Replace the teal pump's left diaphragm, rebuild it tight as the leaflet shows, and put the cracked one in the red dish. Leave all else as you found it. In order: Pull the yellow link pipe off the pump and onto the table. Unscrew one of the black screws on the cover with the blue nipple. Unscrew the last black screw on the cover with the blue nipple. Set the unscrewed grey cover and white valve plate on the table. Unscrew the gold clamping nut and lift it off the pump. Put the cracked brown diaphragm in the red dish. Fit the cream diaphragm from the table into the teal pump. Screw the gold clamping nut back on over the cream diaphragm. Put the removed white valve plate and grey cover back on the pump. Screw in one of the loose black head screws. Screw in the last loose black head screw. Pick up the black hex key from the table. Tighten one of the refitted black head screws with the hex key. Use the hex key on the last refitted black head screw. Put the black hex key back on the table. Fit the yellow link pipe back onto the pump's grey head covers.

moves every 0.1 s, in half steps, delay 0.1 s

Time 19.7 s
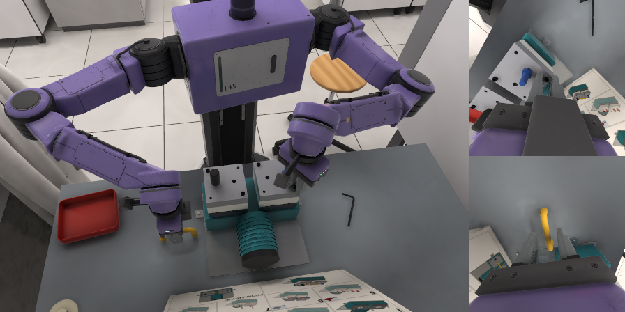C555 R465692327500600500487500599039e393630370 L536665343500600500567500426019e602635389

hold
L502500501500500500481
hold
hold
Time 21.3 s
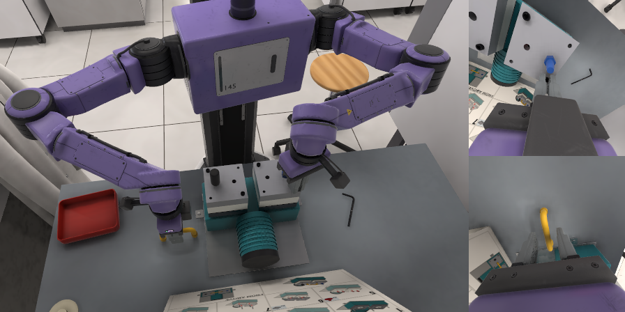C555 R465692327500600500487500599039e393630370 L536665343500600499583500556007e604620392

L500500500502342501500
L500500500502340501500e488442514
L500500500502340501500
L500500500500340500500e482440517
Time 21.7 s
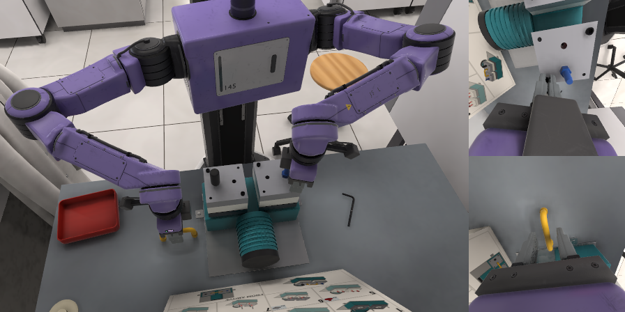C555 R465692327500600500487500599039e393630370 L536665343500600500509500600007e603609395

L500500500500342500500
L500500500500342500500e474440520
L500500500500342500500
L500500500500340500500e464440521
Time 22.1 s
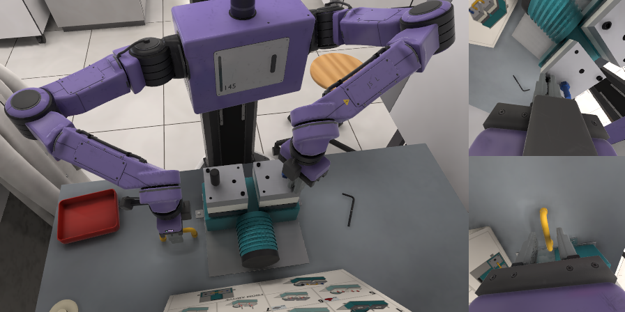C555 R465692327500600500487500599039e393630370 L536665343500600500428500569007e599599398

L500500500500340500500
L500500500500340500500e456442524
L500500500500342500500
L500500500500342500500e447448524
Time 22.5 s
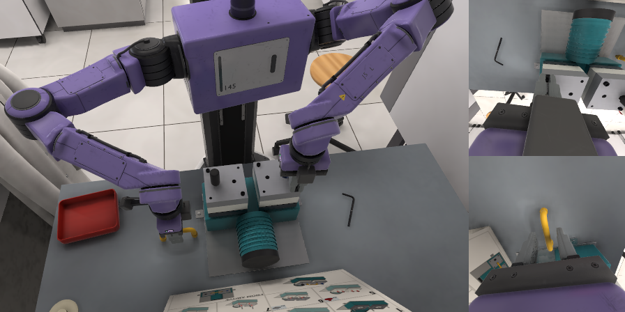C555 R465692327500600500487500599039e393630370 L536665343500600500401500486007e593589402

L500500500500342500500
L501500498500340500500e437452525
L501500498500348500500
L501500498500390500500
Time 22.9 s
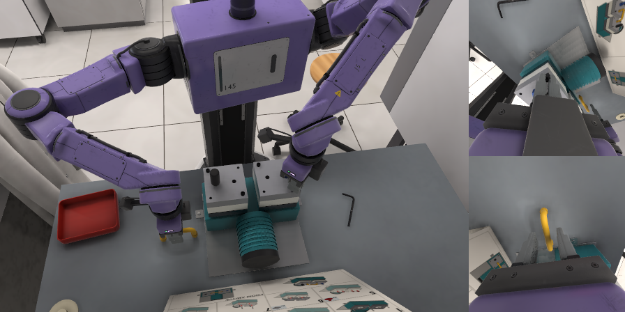C555 R465692327500600500487500599039e393630370 L536665343500600500449500414007e584580406

L501500498500440500511
hold
hold
hold
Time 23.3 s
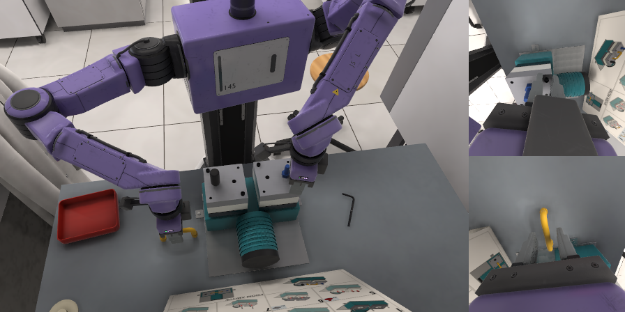C555 R465692327500600500487500599039e393630370 L536665343500600500484500401018e578576408

hold
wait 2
L502500501500550500500e525514491
L501500503500600500500
L501500503500638500500e563542475
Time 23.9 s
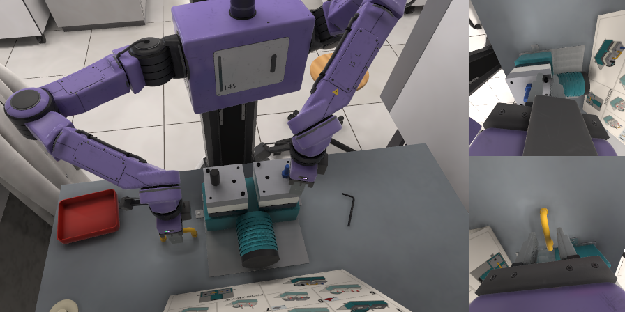C555 R465692327500600500487500599039e393630370 L536665343500600500478500402018e578576408

L500500500500652500500
L501500498500656500500e563556470
L501500498500658500500
L500500500500658500500e554560472
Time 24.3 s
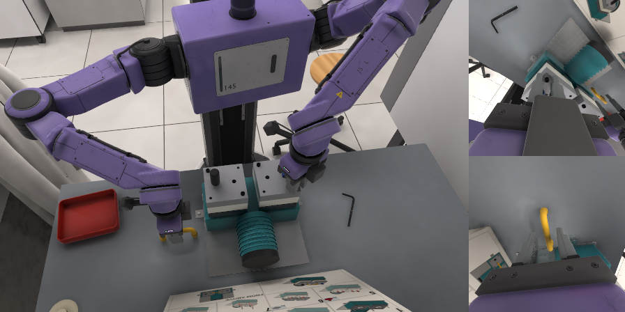C555 R465692327500600500487500599039e393630370 L536665343500600500414500448018e588583404

L500500500500658500500
L500500500500658500500e543564475
L500500500500660500500
L500500500500660500500e535566478
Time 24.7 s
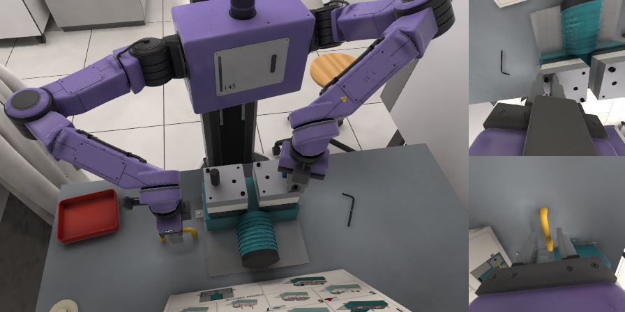C555 R465692327500600500487500599039e393630370 L536665343500600500406500534018e596593400

L500500500500658500500
L502500501500658500500e525564479
L503502499500658500500
L500502500500658500500e517566482
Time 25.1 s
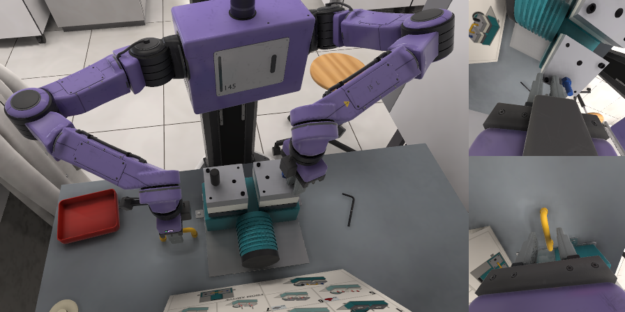C555 R465692327500600500487500599039e393630370 L536665343500600500468500595018e601603396

L500502500500658500500
L500500500500660500500e510564485
L500500500500660500500e508566486
L500500500500660500500
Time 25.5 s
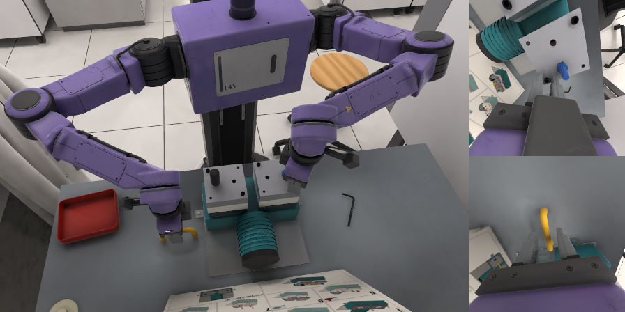C555 R465692327500600500487500599039e393630370 L536665343500600500554500584018e603613393

L500500500500658500500e500568487
L500500500500658500500
L500500500500658500500e493570487
L500500500500658500500
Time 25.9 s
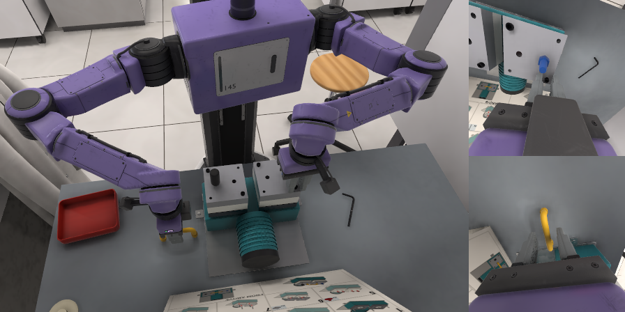C555 R465692327500600500487500599039e393630370 L536665343500600500600500510018e604624391

L500502500499650502500
L500502500500610500500
L500502500500562500481
L500500500
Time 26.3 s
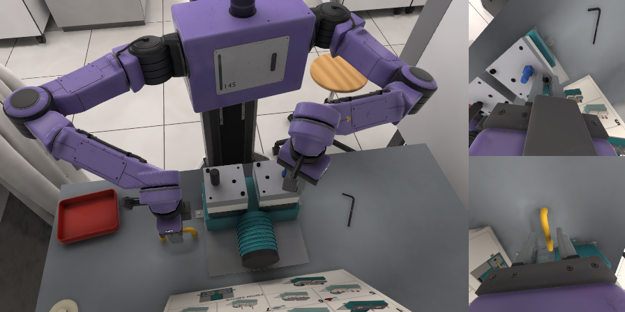C555 R465692327500600500487500599039e393629370 L536665343500600500574500433018e602634390

hold
hold
hold
hold
L500500500500450500500
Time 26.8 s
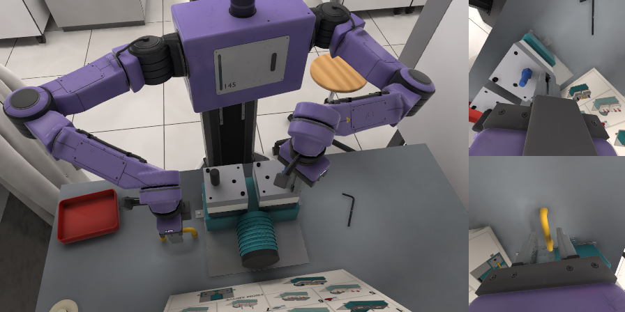C555 R465692327500600500487500599039e393629370 L536665343500600500567500426007e602634389

L500500500500400500500e509460505
L500500500500360500500
L500500500500346500500e512438511
L500500500500342500500e508438511
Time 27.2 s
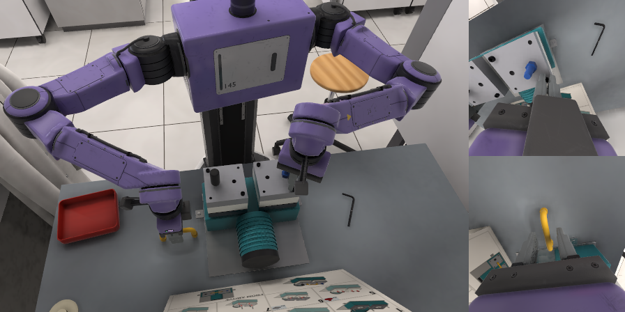C555 R465692327500600500487500599039e393629370 L536665343500600500595500470007e603629390

L500500500500342500500
L500500500500342500500e502438513
L500500500500340500500
L500500500500340500500e495438513
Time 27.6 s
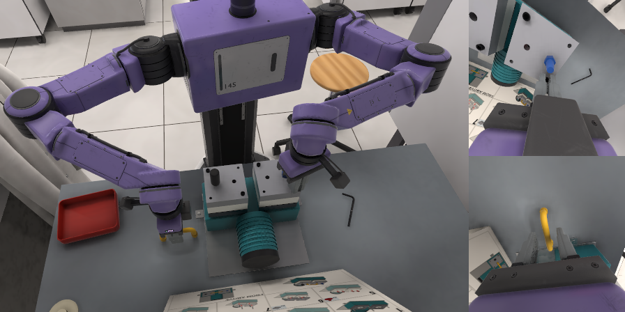C555 R465692327500600500487500599039e393629370 L536665343500600500583500555007e604619392

L500500500500340500500
L500500500500342500500e488440514
L500500500500342500500
L500500500500342500500e480440516
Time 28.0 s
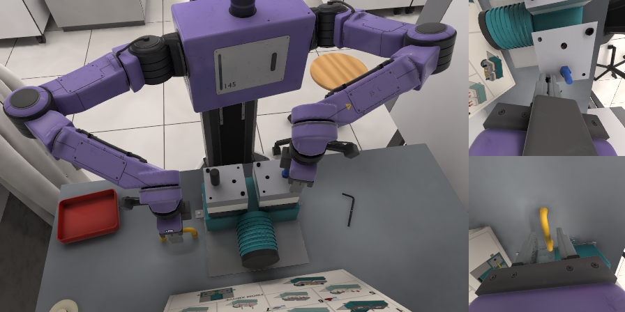C555 R465692327500600500487500599039e393629370 L536665343500600500509500600007e603608394

L500500500500340500500
L500500500500340500500e474440520
L500500500500340500500
L500500500500342500500e466442521
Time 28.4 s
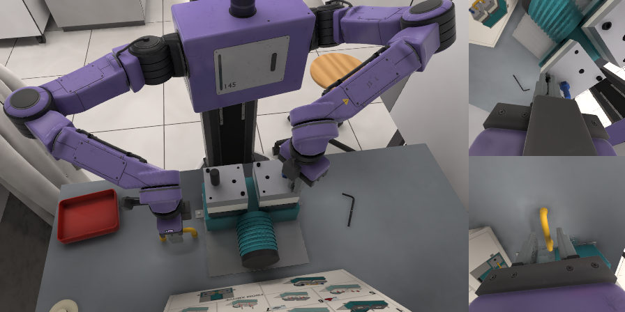C555 R465692327500600500487500599039e393629370 L536665343500600500427500569007e599598397

L500500500500342500500
L500500500500342500500e458444523
L500500500500340500500
L500500500500340500500e448446525
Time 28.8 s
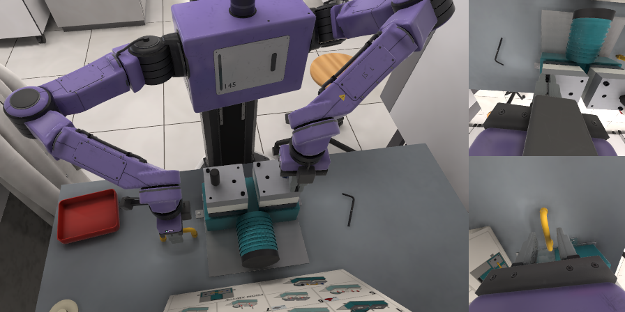C555 R465692327500600500487500599039e393629370 L536665343500600500401500486007e593588401

L500500500500340500500
L500500500500342500500e440452527
L500500500500350500500
L500500500498392499500
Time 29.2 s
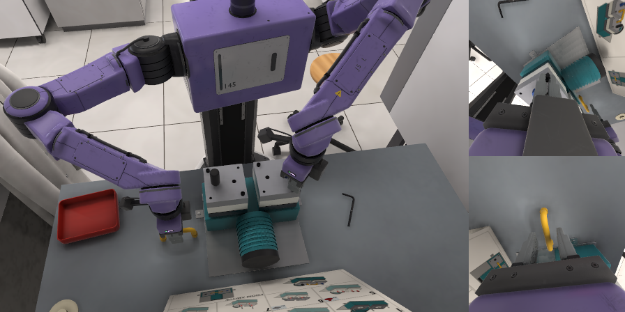C555 R465692327500600500487500599039e393629370 L536665343500600500449500414007e584579405

L500500500498438499511
hold
hold
L501500498500500500500
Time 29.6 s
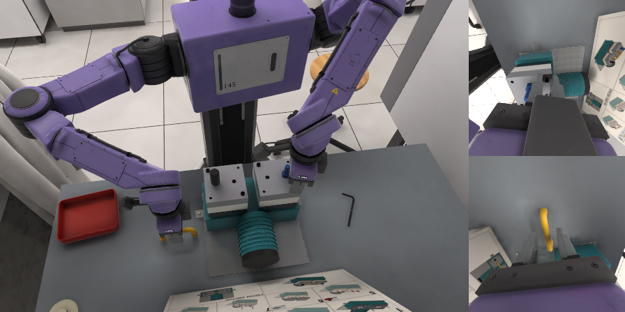C555 R465692327500600500487500599039e393629370 L536665343500600500484500401018e577575408

hold
hold
hold
L500500500500550500500e528516490
L500500500500600500500
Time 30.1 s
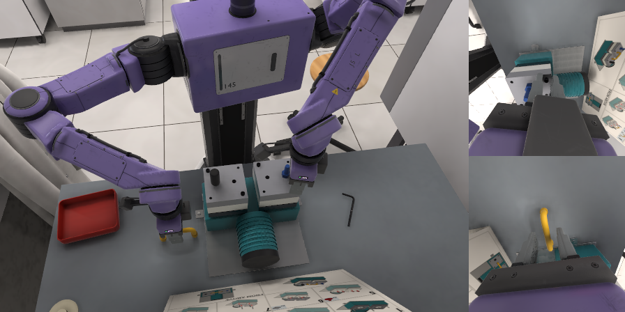C555 R465692327500600500487500599039e393629370 L536665343500600500483500401018e577575408

L502500501500640500500e564544473
L502500501500654500500
L502500501500658500500e563554470
L500500500500658500500
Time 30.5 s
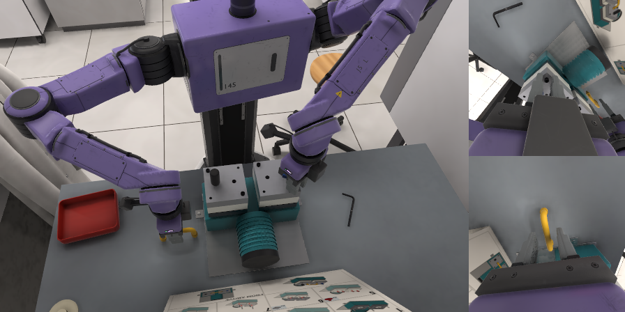C555 R465692327500600500487500599039e393629370 L536665343500600500421500439018e586581405

L501500498500658500500e554560472
L501500498500658500500
L501500498500658500500e543564475
L500500500500658500500
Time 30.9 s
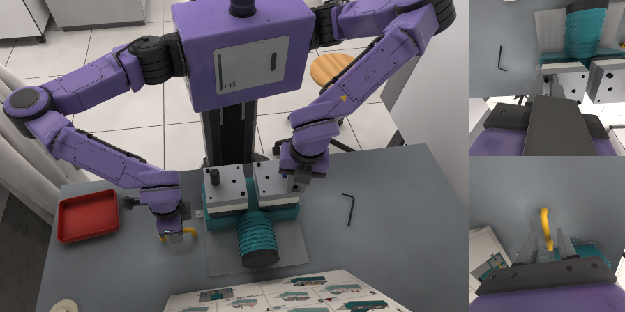C555 R465692327500600500487500599039e393629370 L536665343500600500403500524018e595590400

L500500500500658500500e532566479
L500500500500658500500
L502500501500658500500e524566481
L502500501500658500500
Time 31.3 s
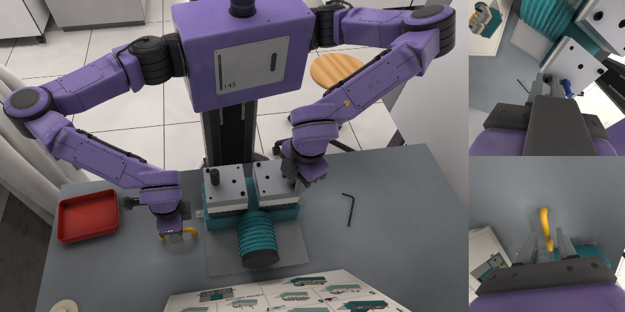C555 R465692327500600500487500599039e393629370 L536665343500600500458500591018e600600397

L500500500498660499500e517566482
L500500500498660499500
L500500500500660500500e508568481
L500502500500658500500
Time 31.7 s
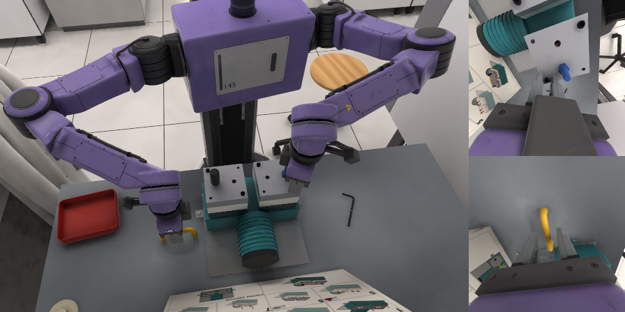C555 R465692327500600500487500599039e393629370 L536664343500600500545500589018e603610394

L500502500500658500500e503566486
L500502500500658500500
L500500500500658500500e498566490
L500500500500658500500
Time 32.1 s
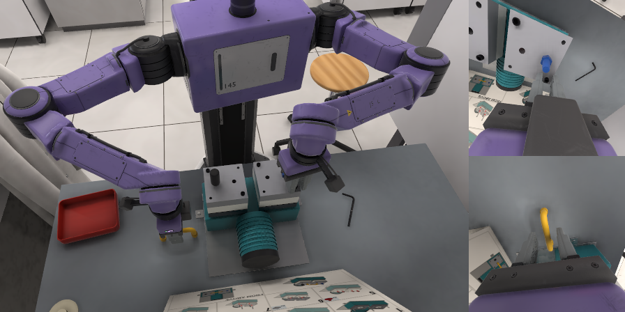C555 R465692327500600500487500599039e393629370 L536665343500600500598500521018e604621391

L500500500500660500500e492568489
L500500500500652500500
L500500500500610500500
L500500500500560500481
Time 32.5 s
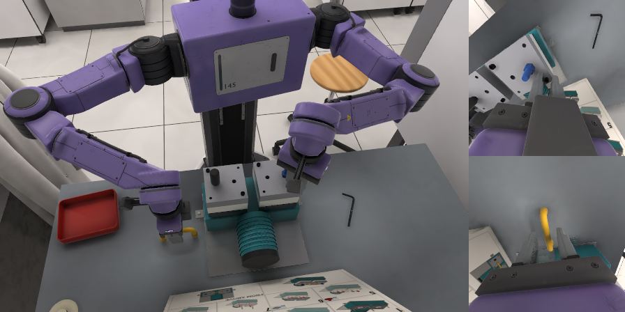C555 R465692327500600500487500599039e393629370 L536665343500600500579500438018e603631390

hold
L500500500500506500500
hold
hold
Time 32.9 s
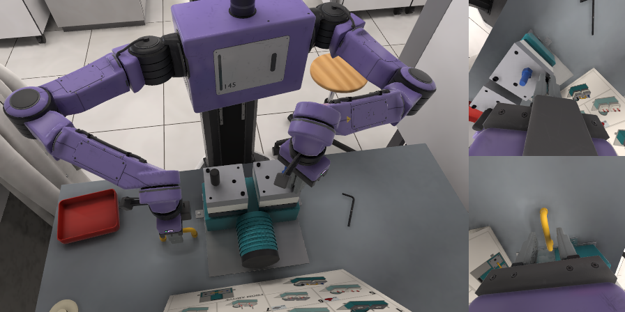C555 R465692327500600500487500599039e393629370 L536665343500600500567500426007e602634389

hold
L500500500500450500500e505486503
L500500500500400500500
L502500501500360500500e513446509
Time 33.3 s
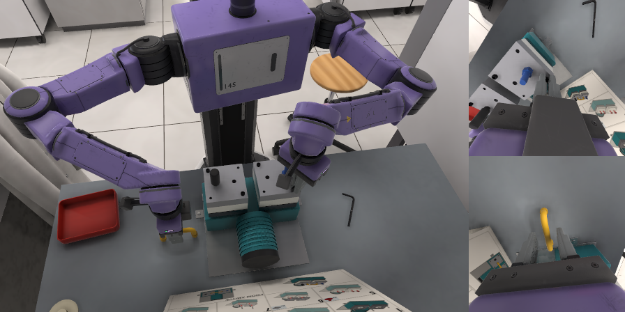C555 R465692327500600500487500599039e393629370 L536665343500600500576500435007e602633389

L502500501500346500500
L502500501500342500500e508438511
L500500500500342500500
L500500500500342500500e501438512
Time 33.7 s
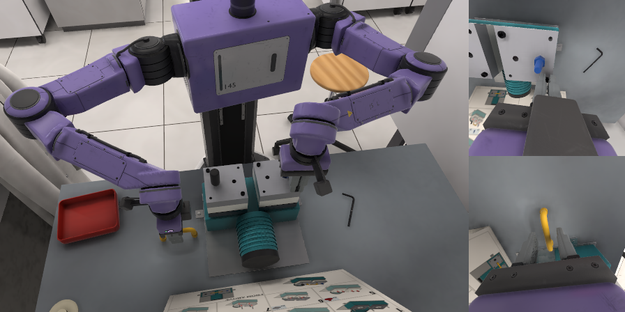C555 R465692327500600500487500599039e393630370 L536664343500600500599500514007e604624391

L499500502500342500500
L499500502502340501500e493438512
L499500502502340501500
L500500500502340501500e488440514
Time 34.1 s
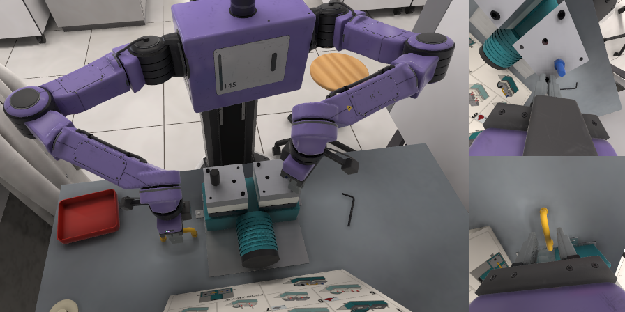C555 R465692327500600500487500599039e393629370 L536664343500600499551501586007e604613393

L500500500500342500500
L500500500500342500500e482440517
L500500500500342500500
L500500500500340500500e474442518
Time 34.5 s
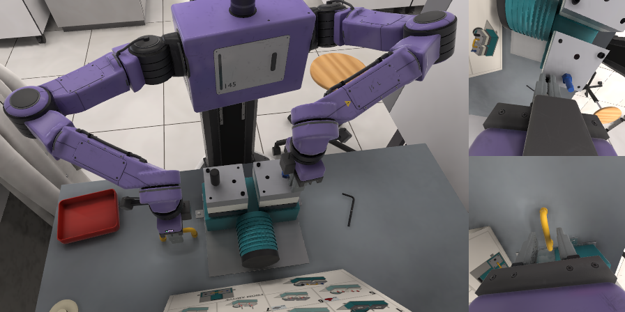C555 R465692327500600500487500599039e393629370 L536664343500600500465500594007e602603396

L500500500500340500500
L500500500500340500500e465442520
L500500500500342500500
L500500500500342500500e456442524
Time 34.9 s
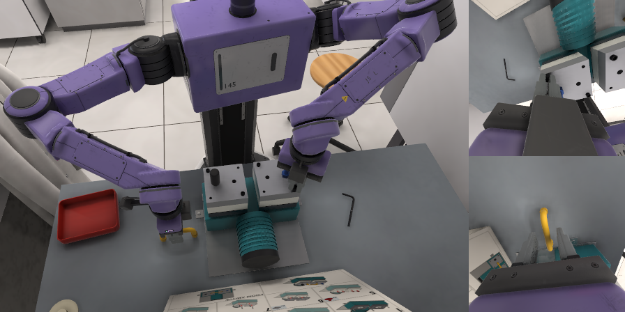C555 R465692327500600500487500599039e393629370 L536664343500600500405500530007e597593399

L500500500500342500500
L500500500500340500500e448446525
L500500500500340500500
L501500498500340500500
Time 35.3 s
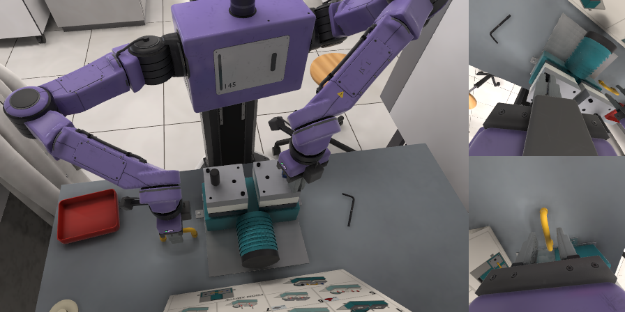C555 R465692327500600500487500599039e393629370 L536664343500600500417500445007e589583403

L501500498500350500500e436458527
L501500498500392500500
L501500498500440500511
hold
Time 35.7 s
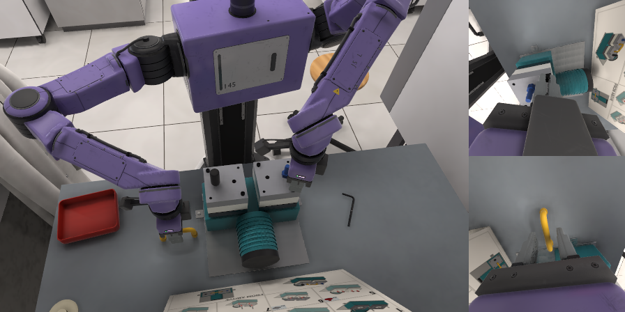C555 R465692327500600500487500599039e393629370 L536664343500600500478500402010e579576407

hold
hold
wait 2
L501500503500550500500
L501500503500600500500e546526482
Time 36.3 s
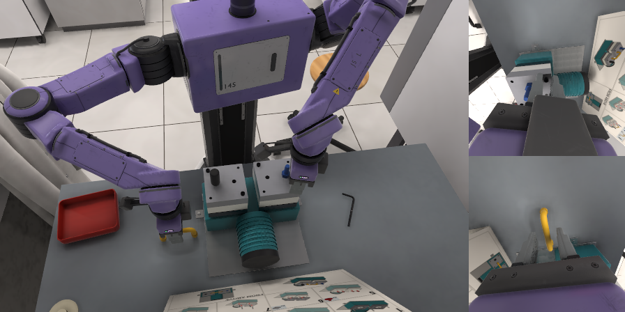C555 R465692327500600500487500599039e393629370 L536664343500600500484500401018e578576408

L502500501500640500500
L501500498500652500500e565550471
L501500498500656500500
L500500500500658500500e558558472
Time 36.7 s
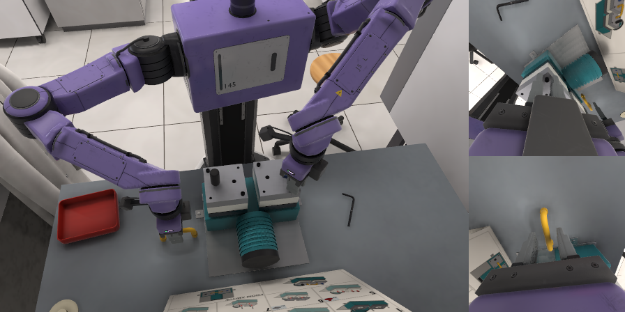C555 R465692327500600500487500599039e393629370 L536664343500600500428500431018e586581404

L500500500498660499500
L500500500500658500500e547562475
L500500500500658500500
L501500498500658500500e537566477
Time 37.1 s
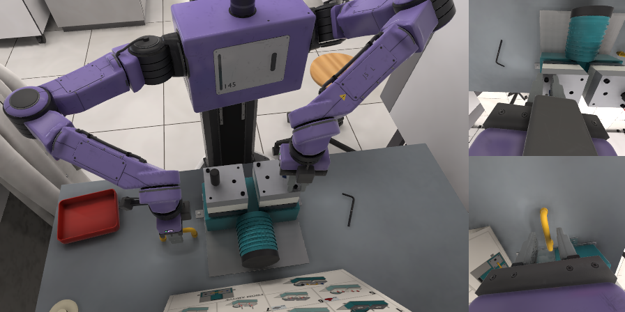C555 R465692327500600500487500599039e393629370 L536664344500600500401500513018e595590400

L501500498500658500500
L500502500500658500500e529566479
L500502500500658500500
L500502500500660500500e521564482
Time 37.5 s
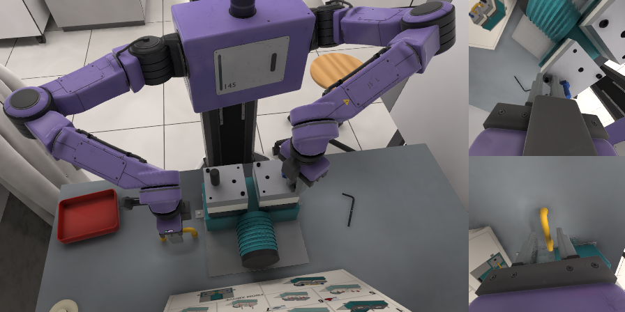C555 R465692327500600500487500599039e393629370 L536664343500600500448500585018e600600397

L500500500500660500500e517564482
L500500500500658500500
L502500501500658500500e510566485
L500500500500658500500
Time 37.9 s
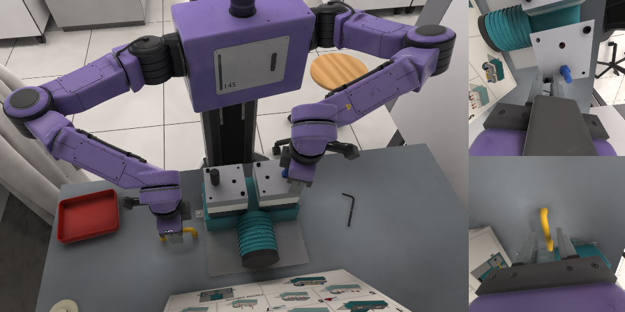C555 R465692327500600500487500599039e393629370 L536664343500600500535500594018e603610394

L500500500500660500500e503570486
L500500500500660500500
L500502500500660500500e498566490
L500502500500658500500
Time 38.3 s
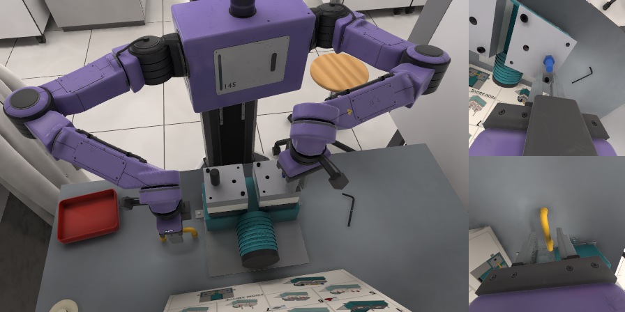C555 R465692327500600500487500599039e393629370 L536664343500600500595500531018e604621391

L500500500500658500500e492566489
L500498500500650500500
L500500500500608500500
L500502500500560500481
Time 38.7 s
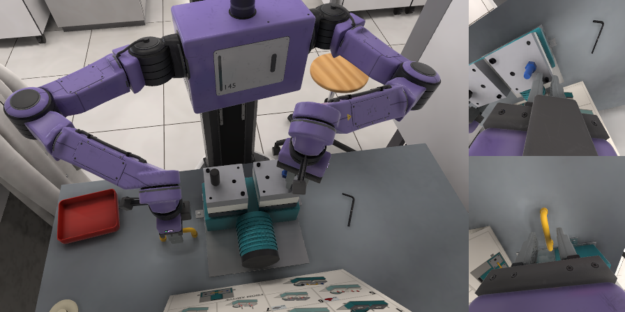C555 R465692327500600500487500599039e393630370 L536664343500600500584500446018e603631390

hold
hold
L500500500500502500500
hold
